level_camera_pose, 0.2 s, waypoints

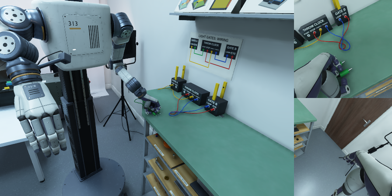R -229 284 338, 0 100 0, 67 0 -75, 96, tips 15 -12 123, 21 106 124, 4 106 125, -13 107 122, -28 104 102. L 62 542 869, 12 96 -24, -90 1 -44, 10, tips 17 -29 106, 18 -64 108, 6 -44 74, -10 -40 66, -21 -39 59. Base. Camera 546, 2 45 90, 100 -5 0
R443571335500600500567500425096t500500500i500500500m500500500r500500500l500500500 L515636467512596476410501456010t500500500i500500500m500500500r500500500l500500500 B500500500

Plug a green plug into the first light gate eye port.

L515638467512596477410500456008t500497500i500502500
